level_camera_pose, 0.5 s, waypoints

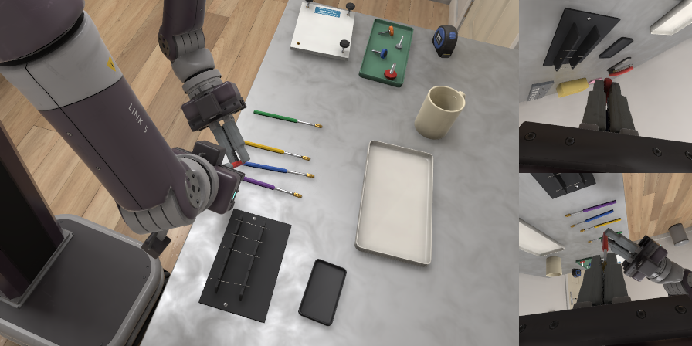R -16 531 384, 23 71 66, -93 -4 37, 7. L 12 624 482, 48 52 -70, 85 -48 21, 8. Camera 762, 6 81 59, 100 -8 0
R496633346523571566407496537007 L503656370548552430585452521008

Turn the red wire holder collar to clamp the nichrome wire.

R496633346523571567456446572000 L503656371548553430585452521000
